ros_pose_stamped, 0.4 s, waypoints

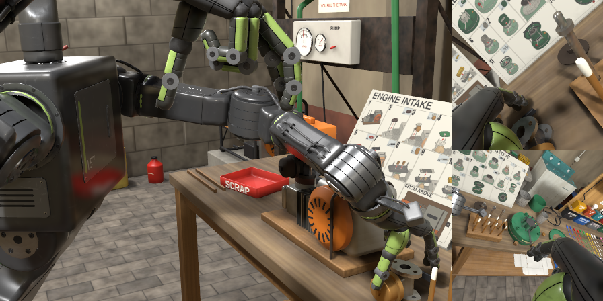R 350 -319 398, 0 0 -100, 100 0 0, 96, tips 15 -12 123, 23 106 124, 6 106 125, -10 40 67, -21 39 60. L 605 -23 56, 1 10 -99, -85 -52 -6, 96, tips 15 12 123, 23 -106 124, 6 -106 125, -10 -40 66, -21 -39 60. Base. Camera 402 -804 474, -11 96 -26, 99 10 -4
right_pose: {position: {x: 0.3504, y: -0.3187, z: 0.3981}, orientation: {x: -0.708, y: -0.707, z: 0.001, w: 0.001}}
right_gripper: {position: 0.0960}
right_thumb: {thumb_x: 0.0151, thumb_y: -0.0123, thumb_z: 0.1230}
right_index: {index_x: 0.0232, index_y: 0.1055, index_z: 0.1243}
right_middle: {middle_x: 0.0061, middle_y: 0.1063, middle_z: 0.1253}
right_ring: {ring_x: -0.0101, ring_y: 0.0396, ring_z: 0.0667}
right_little: {little_x: -0.0211, little_y: 0.0387, little_z: 0.0600}
left_pose: {position: {x: 0.6054, y: -0.0232, z: 0.0563}, orientation: {x: -0.873, y: 0.485, z: 0.021, w: 0.046}}
left_gripper: {position: 0.0960}
left_thumb: {thumb_x: 0.0151, thumb_y: 0.0123, thumb_z: 0.1230}
left_index: {index_x: 0.0232, index_y: -0.1056, index_z: 0.1243}
left_middle: {middle_x: 0.0060, middle_y: -0.1062, middle_z: 0.1253}
left_ring: {ring_x: -0.0097, ring_y: -0.0404, ring_z: 0.0663}
left_little: {little_x: -0.0210, little_y: -0.0388, little_z: 0.0600}
base: {forward: 0.0000, left: 0.0000, turn_left: 0.000}

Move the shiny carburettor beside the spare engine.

right_pose: {position: {x: 0.3502, y: -0.3190, z: 0.3980}, orientation: {x: -0.707, y: -0.707, z: 0.001, w: 0.001}}
right_thumb: {thumb_x: 0.0149, thumb_y: -0.0120, thumb_z: 0.1231}
right_index: {index_x: 0.0226, index_y: 0.1056, index_z: 0.1242}
right_middle: {middle_x: 0.0054, middle_y: 0.1063, middle_z: 0.1253}
right_ring: {ring_x: -0.0102, ring_y: 0.0397, ring_z: 0.0666}
right_little: {little_x: -0.0214, little_y: 0.0390, little_z: 0.0606}
left_pose: {position: {x: 0.6054, y: -0.0232, z: 0.0411}, orientation: {x: -0.873, y: 0.485, z: 0.022, w: 0.046}}
left_thumb: {thumb_x: 0.0150, thumb_y: 0.0120, thumb_z: 0.1231}
left_index: {index_x: 0.0226, index_y: -0.1056, index_z: 0.1242}
left_middle: {middle_x: 0.0055, middle_y: -0.1062, middle_z: 0.1253}
left_ring: {ring_x: -0.0098, ring_y: -0.0406, ring_z: 0.0662}
left_little: {little_x: -0.0214, little_y: -0.0390, little_z: 0.0606}
